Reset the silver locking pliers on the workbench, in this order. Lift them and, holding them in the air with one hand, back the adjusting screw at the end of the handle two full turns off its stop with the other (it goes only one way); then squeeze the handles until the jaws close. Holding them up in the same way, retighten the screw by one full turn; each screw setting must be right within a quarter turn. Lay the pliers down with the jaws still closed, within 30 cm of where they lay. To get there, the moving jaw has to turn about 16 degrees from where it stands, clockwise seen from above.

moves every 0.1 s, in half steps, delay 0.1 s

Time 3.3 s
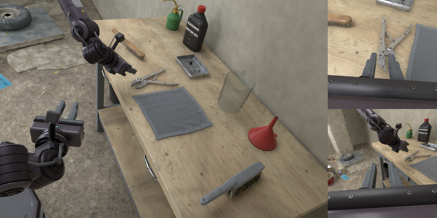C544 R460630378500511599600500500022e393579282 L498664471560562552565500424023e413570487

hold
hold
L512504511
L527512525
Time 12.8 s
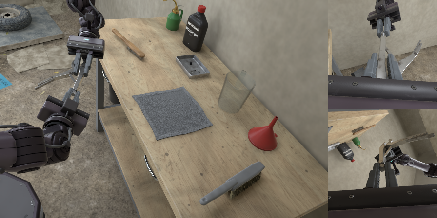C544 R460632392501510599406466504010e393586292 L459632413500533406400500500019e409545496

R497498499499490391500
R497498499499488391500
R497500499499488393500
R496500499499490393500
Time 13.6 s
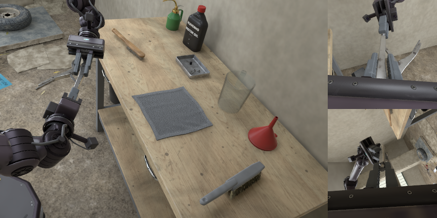C544 R459632392501510600474596491010e398578289 L459632413500533406400500500019e409545496

R497498499499490393500
R497498499499490391500e521482519
R497498499499490391500 L496496499498502501500
R498498501499488393500
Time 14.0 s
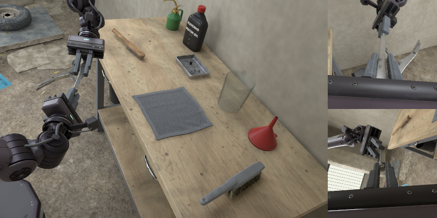C544 R459632392501510600554584491010e401574291 L459632413500533406400500500019e409545496

R498498501499488393500
R496498499499490393500
R496498499499490393500e507498515
R497498499499488393500e503502510
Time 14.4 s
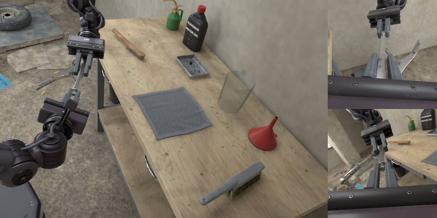C544 R460632392501510599598518497010e404572295 L459632413500532405400500500019e409545496

R496498499499488393500e499504504 L495496497
R496498499499490399500
R496498499499494437500e502502506
R498498501499498477500
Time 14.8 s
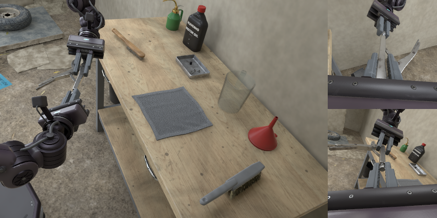C544 R460632392501510599584446505010e405571295 L459632413500532405400500500019e409545496

hold
hold
R496498499500500500511
hold
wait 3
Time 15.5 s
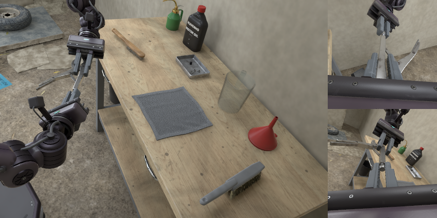C544 R460632392501510599582442506010e404571295 L459632413500532405400500500019e409545496

hold
R496498499501502508500
R496498499500506546500
R497498497500508586500
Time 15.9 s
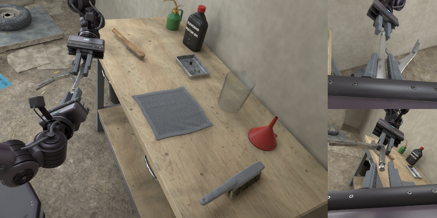C544 R460632392501510599583444505021e404571295 L459632412499532405400500501019e409545496

R495498497502510604500
R497498499501512607500
R496498499501512607500
R497498499501512607500
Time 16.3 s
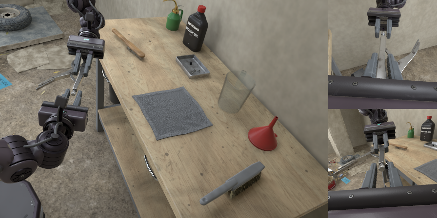C544 R460632392501510599599514498021e402574292 L459632412499532405400500500019e409545496

R496498499501510607500
R496496499500510605500
R497498497500512605500
R497498497501512607500
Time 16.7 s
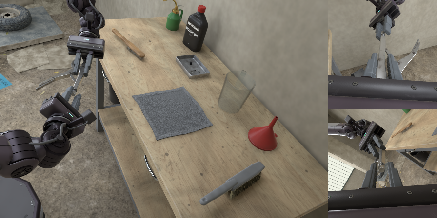C544 R459632392501510599556582491021e398577290 L459632413500532405400500500019e409545496

R496498499501510607500
R497498499500510605500
R497498499501512607500
R496498499501512607500
